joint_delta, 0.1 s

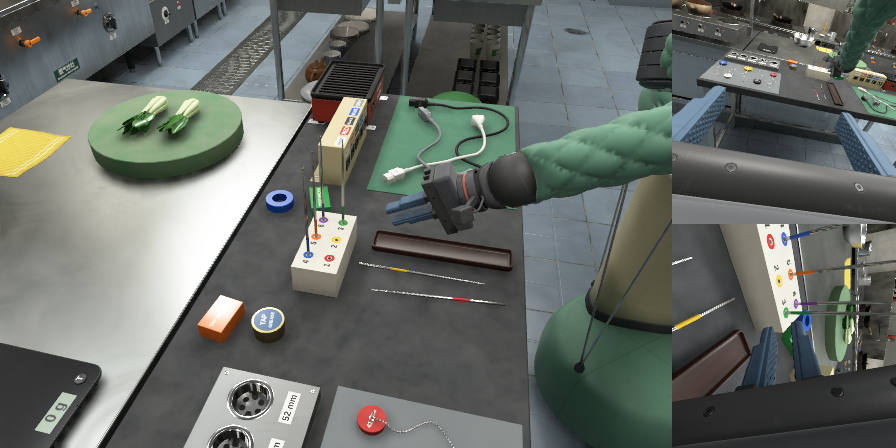R joints 118 -13 125 134 17 -21 -33, 450 -710 116, 0 -88 -48, 2 -48 88, 16. L joints 52 39 -29 108 120 -60 140, 749 105 322, 2 -99 -11, -100 -2 -1, 110. Torso joints 565. Camera 1167 -629 677, -75 -20 -63, -25 97 -1

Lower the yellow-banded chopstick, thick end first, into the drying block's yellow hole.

R532507509497348541392500
